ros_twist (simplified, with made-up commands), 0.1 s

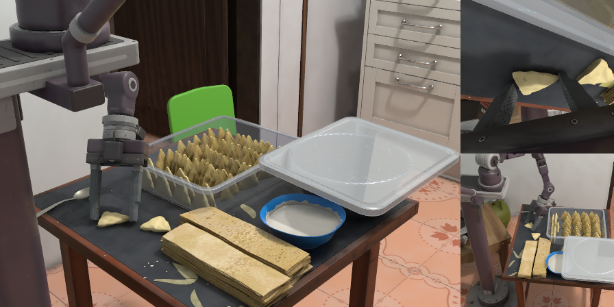R 257 148 17, -41 -34 -85, 63 -78 0, 64. Camera -288 -702 585, 65 64 -41, 70 -72 -1

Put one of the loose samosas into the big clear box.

twist: {linear: {x: 0.002, y: -0.006, z: 0.000}, angular: {x: 0.00, y: 0.00, z: 0.00}}
gripper: {position: 0.060}
